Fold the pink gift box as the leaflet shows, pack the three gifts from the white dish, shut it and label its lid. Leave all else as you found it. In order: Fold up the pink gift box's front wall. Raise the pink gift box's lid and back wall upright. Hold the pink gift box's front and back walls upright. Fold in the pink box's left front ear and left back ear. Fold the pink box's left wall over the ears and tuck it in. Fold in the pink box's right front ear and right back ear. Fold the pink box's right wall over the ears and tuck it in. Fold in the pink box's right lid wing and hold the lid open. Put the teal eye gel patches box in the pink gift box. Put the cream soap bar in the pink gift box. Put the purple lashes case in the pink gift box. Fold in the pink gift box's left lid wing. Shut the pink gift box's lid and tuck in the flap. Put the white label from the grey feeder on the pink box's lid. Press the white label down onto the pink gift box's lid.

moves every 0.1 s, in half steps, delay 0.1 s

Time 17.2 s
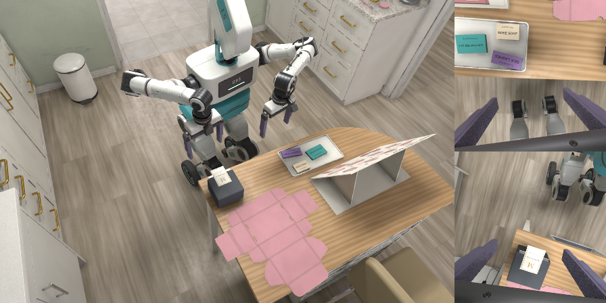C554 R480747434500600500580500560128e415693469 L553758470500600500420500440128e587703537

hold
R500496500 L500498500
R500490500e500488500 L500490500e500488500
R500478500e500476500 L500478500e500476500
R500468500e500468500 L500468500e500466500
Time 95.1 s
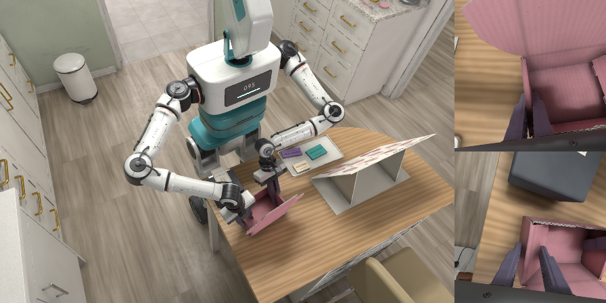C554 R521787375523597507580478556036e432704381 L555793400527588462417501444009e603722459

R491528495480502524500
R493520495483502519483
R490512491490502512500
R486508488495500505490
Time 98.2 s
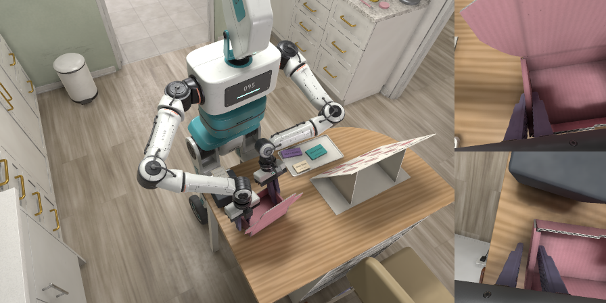C554 R518794373506599491583500556030e443704378 L555793400526589462417500444009e604722459

R500478502
R502452500
R502434500
R500428500 L502502500
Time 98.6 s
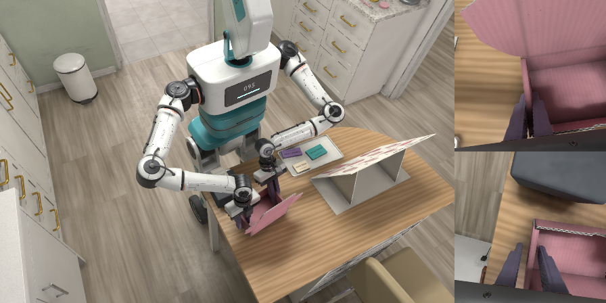C554 R518789373506599491583500556030e442702378 L555793400526589462417500444009e604722459

R500432500 L515502506500502500500
R504444501500502500500 L530502509500504500500
R520474513498504498500e516482497 L536502510500504500500
R534502521497510496500 L534502508502504500500
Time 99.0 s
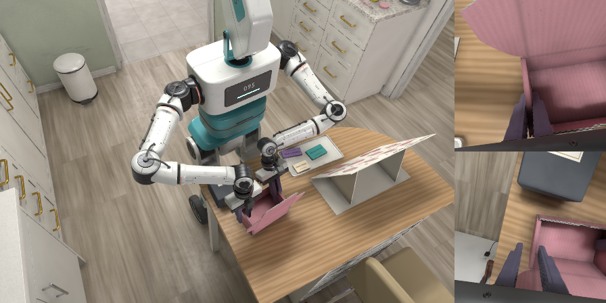C554 R518774373506599491583500556030e440696378 L558793401526589461416500445009e607722461

R524504510511524492500 L530502507
R505496495524540486497 L523502506500502500500
R486488478534548484500
R477482470538550483500
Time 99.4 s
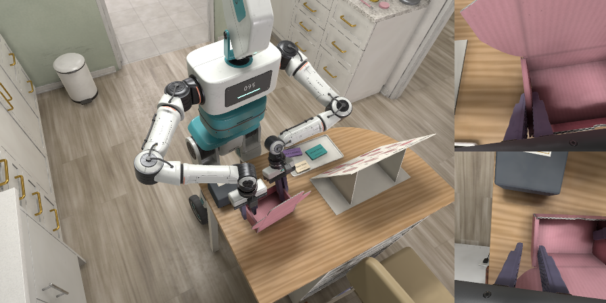C554 R523774375511599497591491539030e441696378 L564793403524589461415500447009e612721465

R472480468540550483497
R472480468540550483500
R480484465540550485500
R490486463540550485500
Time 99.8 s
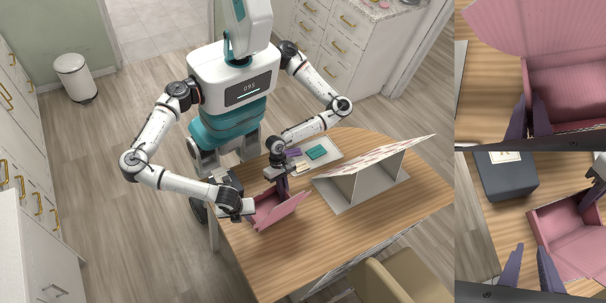C554 R517770369527594520596473497027e429699382 L564793403524589461415500447009e612721466

R502490463540550483500
R512494461540550483496
R520496460540550485500
R524498459540550485500
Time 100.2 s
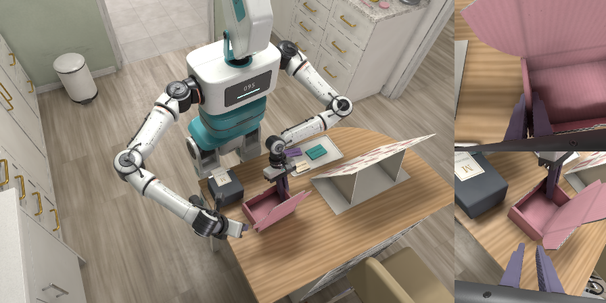C554 R517767360549581533582470452023e425703384 L564793403524589461415500447009e612721466

R526498459538552483500e498516502
R526498459538552483500
R528498461538550485500
R535500468538548485497
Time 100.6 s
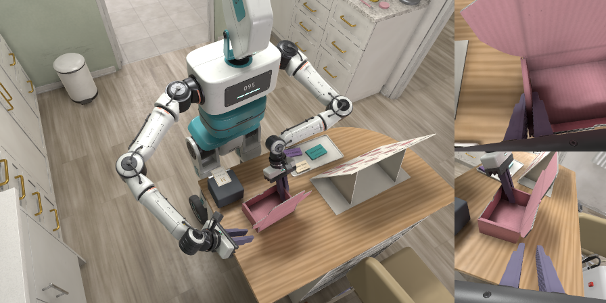C554 R522766351570564532553482417023e425707384 L564793403524589461415500447009e612721466

R552506493528538487497
R559512522517524491510
R529510542508510497504
R490504546502502500510
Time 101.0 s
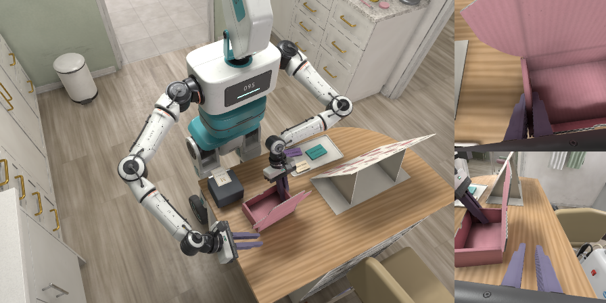C554 R533767350583550522527499404020e425712385 L564793403524589461415500447009e612721466

R472500535500496500500
R473500523500488500518
R485500521500480500500
R496500523500476500524
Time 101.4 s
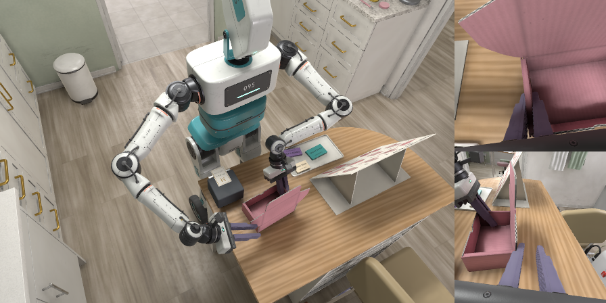C554 R529768357583550525529500404024e419712388 L564793403524589461415500447009e612721466

R507500527500474500500
R514500532500472500500
R520500535500478500500
R524500532502484500500
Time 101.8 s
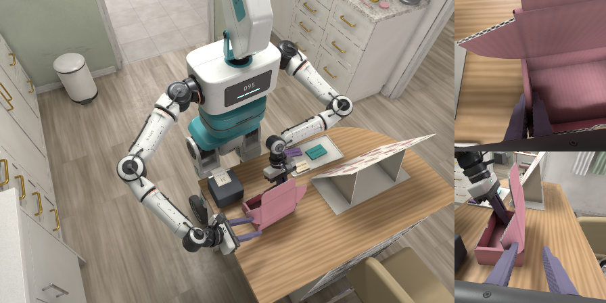C554 R529768363577550540546499411047e425713385 L564793403524589460415500448009e613721466

R532500533e523500490
R537504528500498500493e515498493
R538506522e513502496
R536506518500500500486
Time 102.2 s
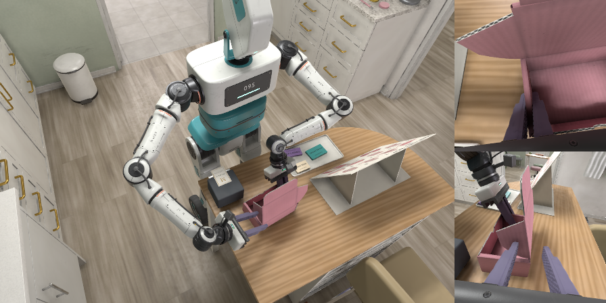C554 R535768369574550545553500415048e429713384 L564793403524589460415499447009e613721466

R524506512500496500500
R513506506500494500460
R507504503500496500490
R502502502500500500485
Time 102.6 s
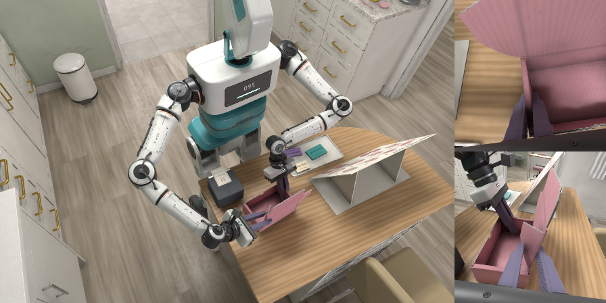C554 R540770372572550547555500416015e433714382 L564793403525589461415500447009e612721466

hold
hold
hold
hold
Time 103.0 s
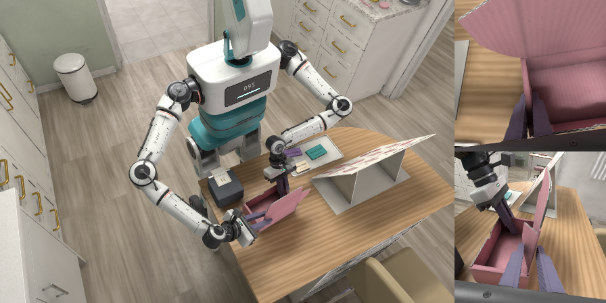C554 R540770372572550547555500417024e434714382 L564793403525589461415500447009e612721466

hold
hold
hold
R500500500 L500500500
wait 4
L500502498
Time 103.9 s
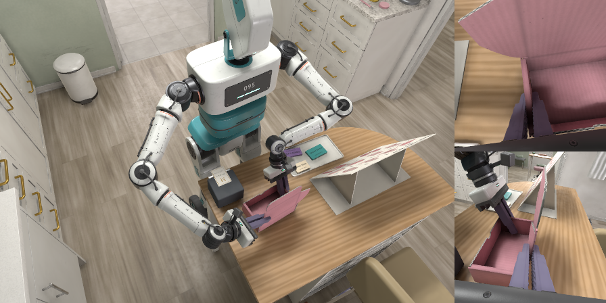C554 R540770372572550547555500416006e434714382 L564793403525589461415500447009e612721466

R500502498 L499502496
hold
hold
hold
L500502498500500500517
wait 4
R502502500502500500500
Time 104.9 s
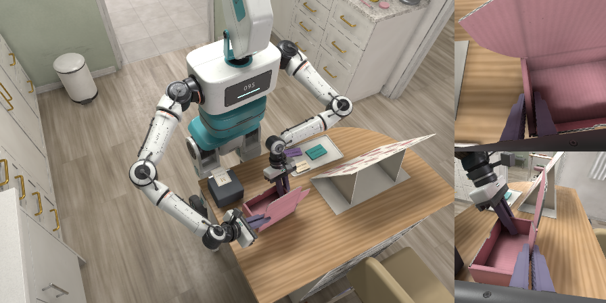C554 R540770371572550547555500417006e434715382 L564793403525589461415500447025e612721466

hold
hold
R500502502 L500486498507500505500
L500460500516500509500
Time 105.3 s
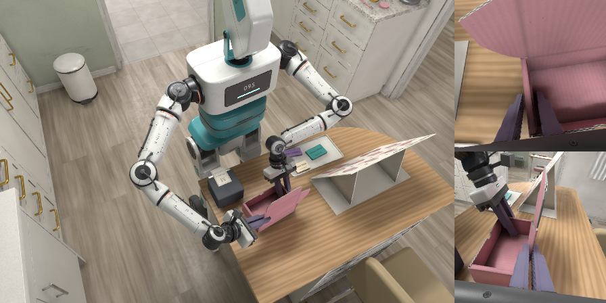C554 R540770371572550548555500417006e434715382 L564793403525589461415500447026e612721466

L505432503525500516500
L508410509534500521500
L518412525534500521514
L540434554527500518500e541460536
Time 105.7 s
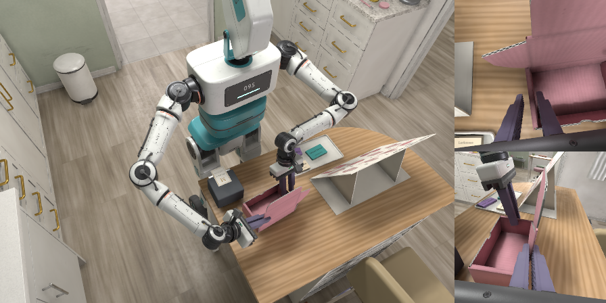C554 R540770372572550548555500416006e434715382 L565779404514596478415500447026e615713465

L560464577516500511528
L566490588507502505500
L564508592504502501515
L562516593504500501500
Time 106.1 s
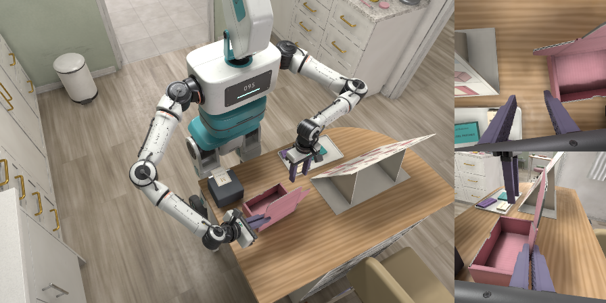C554 R540770372573550548555500417006e434715382 L576770419505599490415499448054e626707479

L563520595504500501514
L561522595
L560522593504502499514
L560522593506502501500e511482614
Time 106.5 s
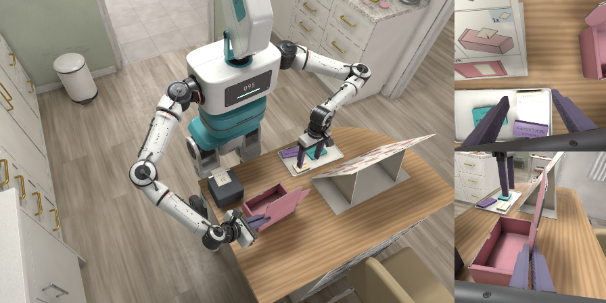C554 R540770372573549548555500417006e434715382 L590774440504600492414499449084e635708504

L556520588504500501510
L550516577502500502500
L541514562504500499506
L532510547504500499500
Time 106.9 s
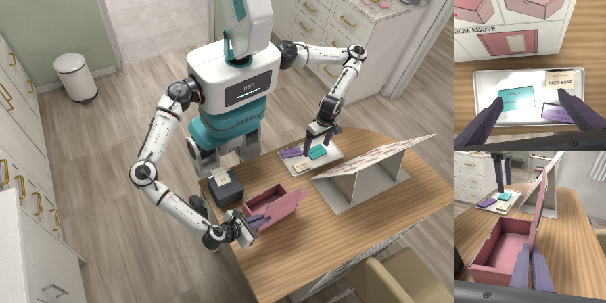C554 R540770372573549548555500417006e434715382 L603778459503600494414499449108e636704529

L520506531
L509504515
hold
hold
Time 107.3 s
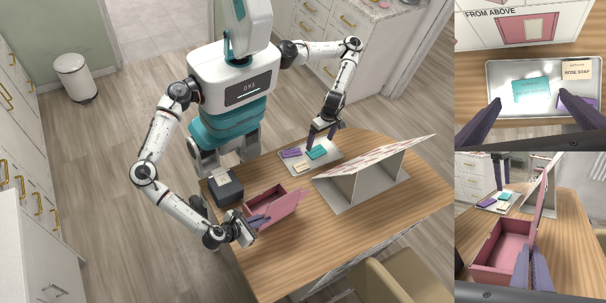C554 R540770372573549548555500417006e434715382 L607780466503600496414500450114e634702538

hold
hold
hold
L502498498
hold
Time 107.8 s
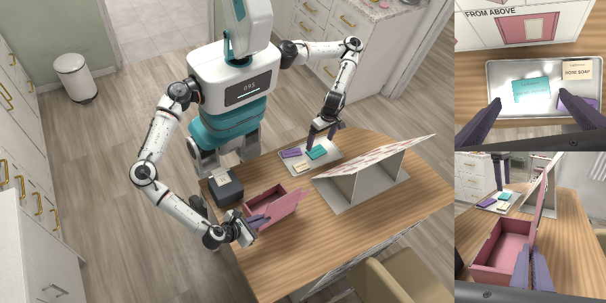C554 R540770372573549548555500417006e434715382 L607780466503600496414500449114e634702538

hold
hold
L500524498500502500493
L499546496500502500490
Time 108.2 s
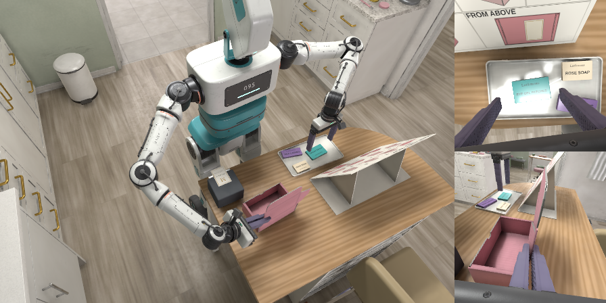C554 R540770372573549548555500417006e434715382 L608780466503600496414500450114e634702538

L497552496
L500546498
L500536498
L500528498
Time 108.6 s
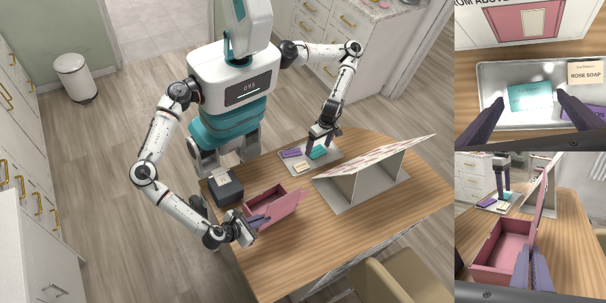C554 R540770372572549548555500417006e434715382 L607791465503600496413500450104e634706535

L500514500
hold
L500500500
L500500498500500502481
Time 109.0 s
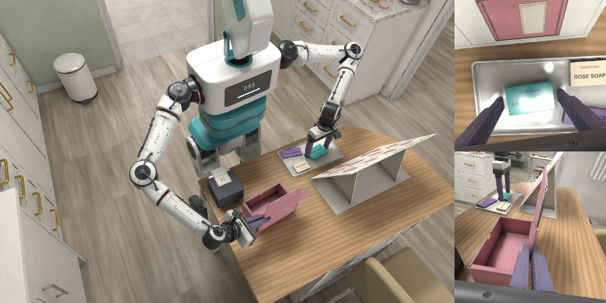C554 R540770372573549548555500417006e434715382 L607794465503600496413500450104e634707535

hold
hold
hold
hold
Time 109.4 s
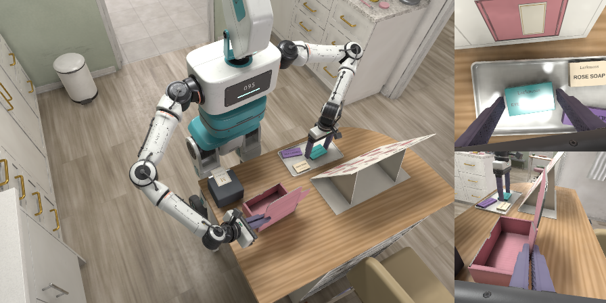C554 R540770372573549548555500417006e434715382 L607794465502600496413500450091e634707535

hold
L500496500
L500482500
L500464500
L500450500
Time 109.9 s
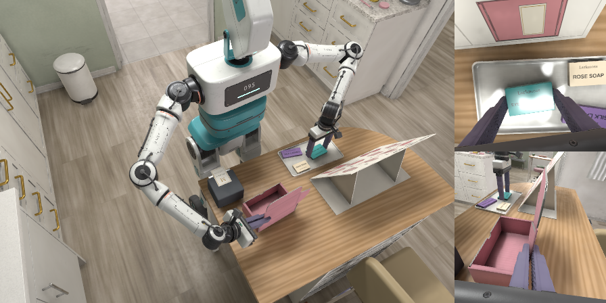C554 R540770372572549548555500417006e434715382 L607792465502600496413500450088e634706535

L502448500
L500468500500500500500
hold
hold
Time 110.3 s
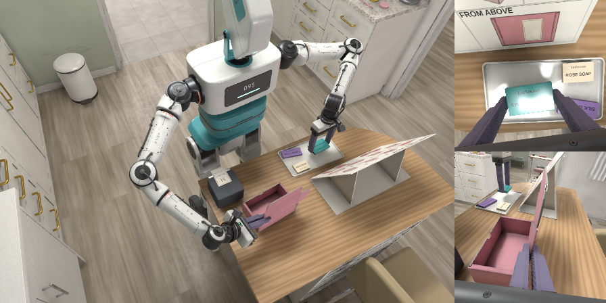C554 R540770372573549548555500417006e434715382 L607782465502600496413500450088e634704537

hold
hold
L485492474
L469484447e512512427
L457478426e511514401
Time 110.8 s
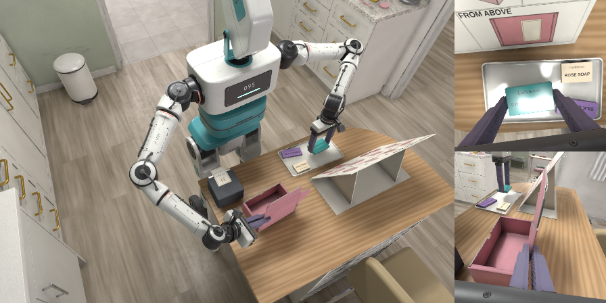C554 R540770372573550548555500417006e434715382 L606782463502600495413499450088e635704534

L449476415500498500500e505514386
L444474408e498508381
L443472404
L443472402
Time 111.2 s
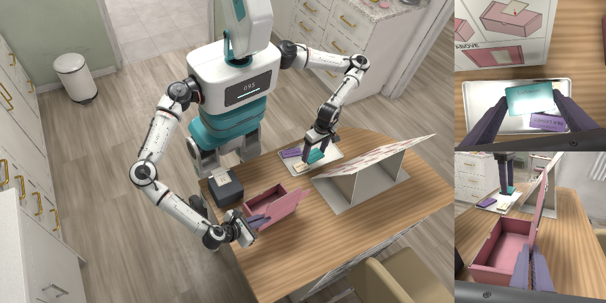C554 R540770372572550548555500417006e434715382 L595776445502600496414500449088e636707509

L441474405
L436478408498498500500
L430484412
L423492418e443494404
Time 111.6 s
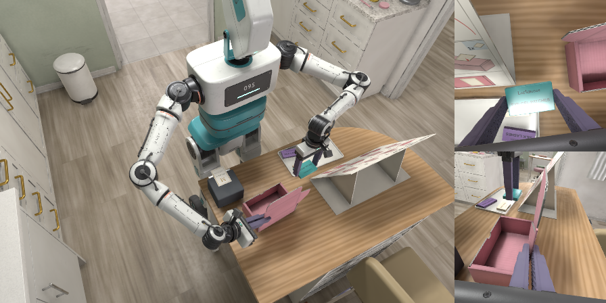C554 R540770372572550548555500417006e434715382 L582771424502600497414500449088e629708484

L416500423
L412502424
L412504426
L417506429498498500500
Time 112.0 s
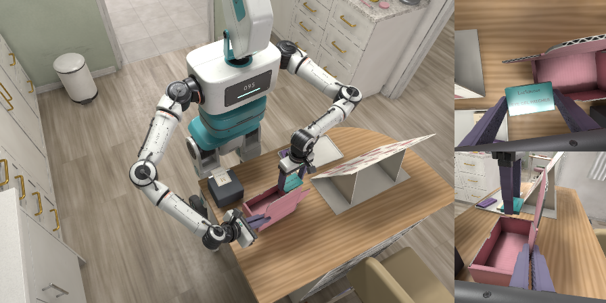C554 R540770372572550548555500417006e434715382 L563770407503600497414501448088e614707463

L424512434
L445534449
L466558467e460522482
L485568484e481526495
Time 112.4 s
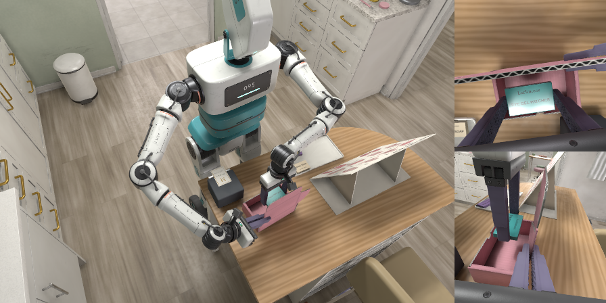C554 R540770372572550548555500417006e434715382 L547773393503600497415501447088e596709450

L497566494
L502558500
L502548500
L502536500
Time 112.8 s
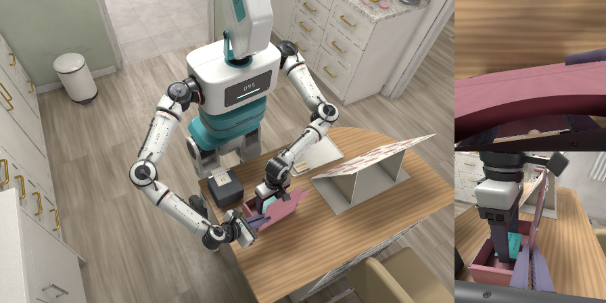C554 R540770372572550548555500417006e434715382 L545788391503600496415500448088e593715450

L502528500500500500514
L500516500
hold
hold
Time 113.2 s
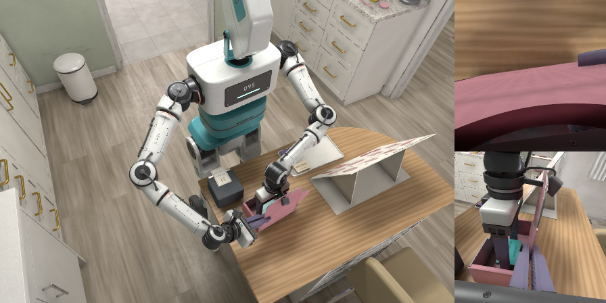C554 R540770372572550548555500417006e434715382 L545794391502600496415500447088e592718450

hold
hold
hold
hold
L500472500498500498500
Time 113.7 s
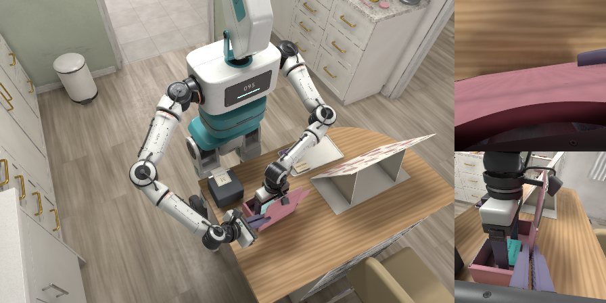C554 R540770372572549548555500417006e434715382 L545794391502600496415500448102e592718450

L502442502495500497500
L505422505493500497500e520454497
L510412510495502497500e527450504
L533424529497502496500
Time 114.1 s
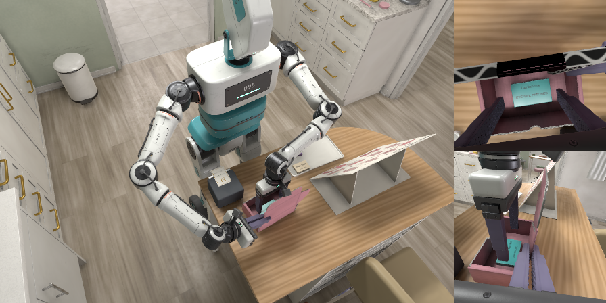C554 R540770372572549548555500417006e434715382 L546780391505600492415500448102e595712450

L559448547498504498497
L575472560500504500500
L582490567504504501500
L582500567506504501496e573496571
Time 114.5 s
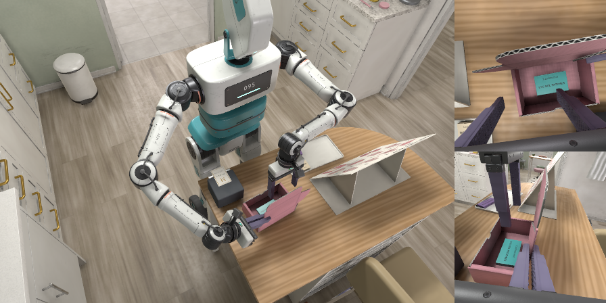C554 R540770372573549548555500417006e434715382 L559770402505599490413499450102e609707458

L581504569506506501500e568494576
L572508577504506501500
L563516583504504501497
R500502498498500500500 L549526587504504501500
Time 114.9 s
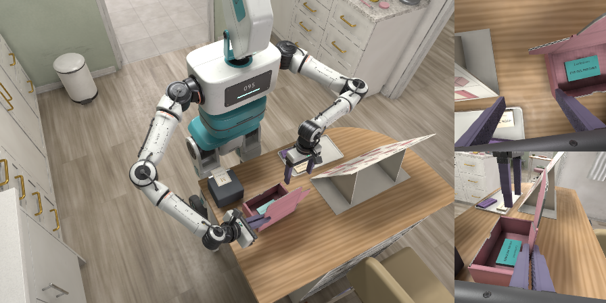C554 R540770372573549548555500417006e434715382 L576771419503600492411499454095e624706476

L535532589504504501500
L526532581504504501500
L524526567504504499500
L519520554504502499500
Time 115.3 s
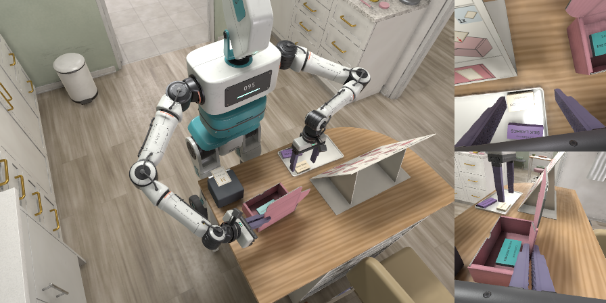C554 R540770372573549548555500417006e434715382 L584777437502600494410499457095e633709495

L513516540
L506510521
hold
hold
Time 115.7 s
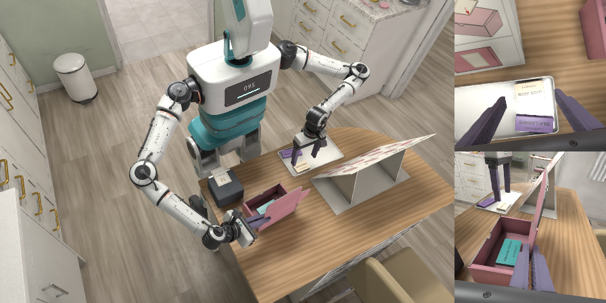C554 R540770372573549548555500417006e434715382 L586780444502600495410500457095e635710503

hold
L502522498502502500491
L504544497502502500489
L504550499e498514502
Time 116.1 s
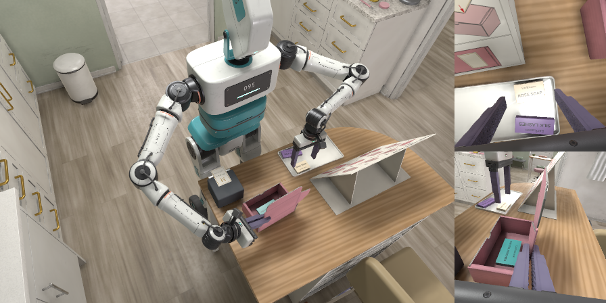C554 R540770372573549548555500417006e434715382 L586783444502600496409500458095e635711503

L502544500
L502536498
L500526498
L500514498
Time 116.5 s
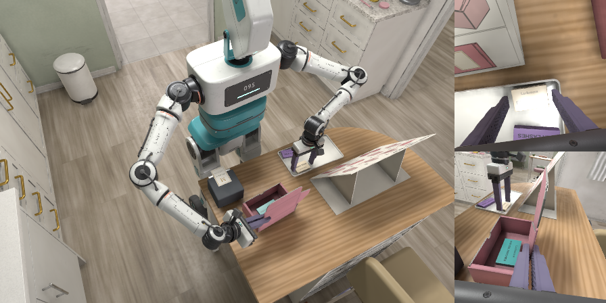C554 R540770372573549548555500417006e434715382 L587792444502600496409501458084e634714503

hold
L500500500
L500500500500500500481
hold
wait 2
